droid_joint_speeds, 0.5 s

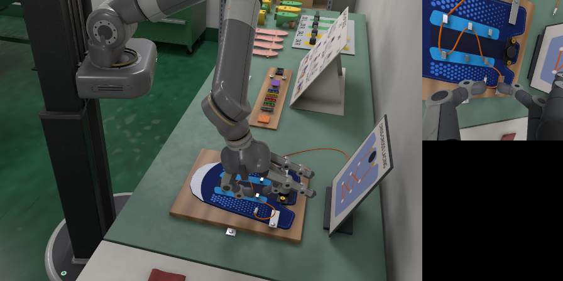R joints 8 59 -62 108 -73 -80 101, 463 -394 875, 34 9 -94, 94 -15 32, 20, tips 0 -24 158, 30 125 157, 0 19 160, -30 124 157. Torso joints 767. Base. Camera 324 -1168 1566, 2 82 -57, 100 -1 2

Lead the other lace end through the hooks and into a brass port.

[-0.38, -0.04, -0.17, 0.13, -0.03, -0.01, -0.93, 0.88, 0.000, 0.000, 0.000, 0.000, 0.000, 0.000, 0.000, 0.000, 0.000, 0.000, 0.000, 0.000, -0.001, 0.000, 0.000, 0.000]
